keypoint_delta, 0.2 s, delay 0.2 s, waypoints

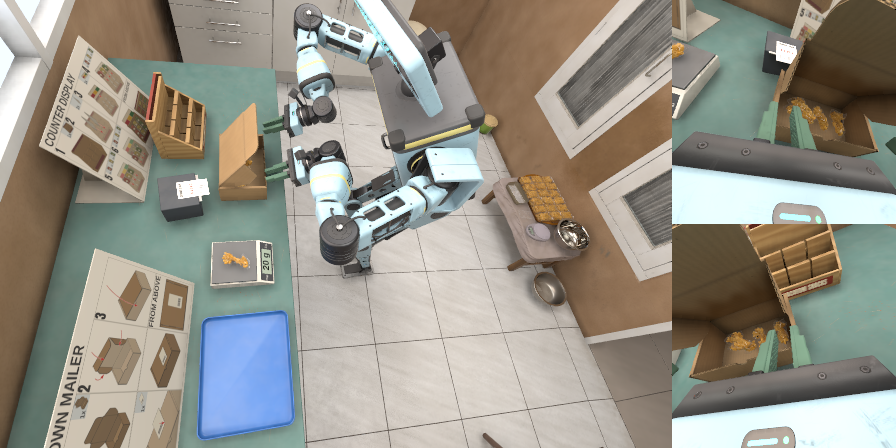R -79 861 817, -89 44 -11, -9 7 99, 18. L -51 859 620, -88 45 -13, -19 -8 98, 18. Base. Camera 987, 16 87 47, 98 -18 0

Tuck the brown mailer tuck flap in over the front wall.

R496489521504499461497504540 L502490480497499517503501484 B500500500
